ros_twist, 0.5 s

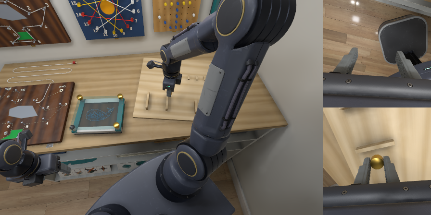R 372 -337 100, 0 0 -100, 67 -74 0, 24. L 311 200 121, 0 0 -100, -35 -94 0, 72. Base. Head -36 58. Camera 28 -41 689, 43 -31 -85, -59 -81 0

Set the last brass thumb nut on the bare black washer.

right_twist: {linear: {x: 0.062, y: 0.240, z: 0.001}, angular: {x: 0.00, y: 0.00, z: 1.42}}
right_gripper: {position: 0.016}
left_twist: {linear: {x: 0.000, y: 0.001, z: 0.000}, angular: {x: 0.00, y: 0.00, z: 0.00}}
left_gripper: {position: 0.072}
cmd_vel: {linear: {x: 0.000, y: 0.000}, angular: {z: 0.000}}
head: {pan: 0.00, tilt: 0.00}
